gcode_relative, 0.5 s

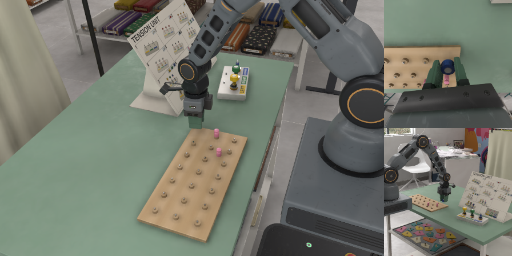R 492 -83 58, 0 1 -100, 20 -98 -1, 27. Base. Camera 153 664 701, 33 -70 -63, -92 -40 -4

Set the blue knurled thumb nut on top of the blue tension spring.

G91 G1 X-2.5 Y-100.6 Z37.6 A-0.4 B-0.1 C0.5 S22.1
